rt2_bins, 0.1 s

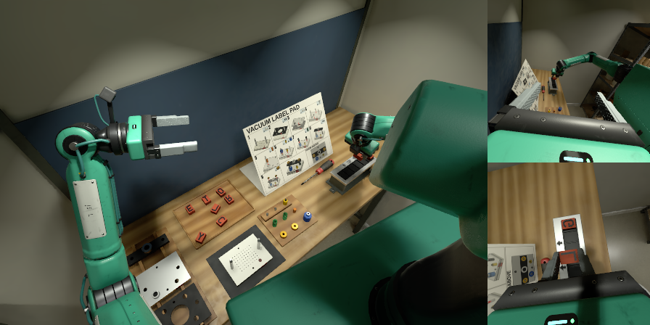R 509 -539 995, 12 -43 -89, -97 -22 -2, 35. L 518 103 1343, -13 -98 -16, -98 11 14, 110. Camera 78 161 1696, 62 -27 -73, -43 -90 -2

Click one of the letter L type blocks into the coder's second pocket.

0 129 116 121 128 128 126 209 128 128 128 128 128 128 0
